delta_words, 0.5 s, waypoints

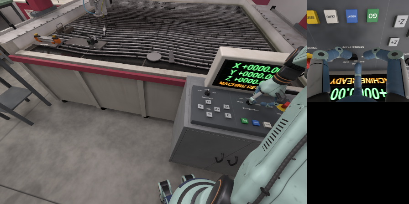R 542 499 390, -1 100 0, -72 0 69, 29, tips 0 -24 131, 19 11 131, -19 11 131. Base. Head -12 52. Camera 1512, 0 79 62, 100 0 0

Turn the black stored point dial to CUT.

R right 30 down 21 away 42 tipaway 1 ccw 1 tipright 1 open 4t500499501i503501502m497501502 B500500500 E500499
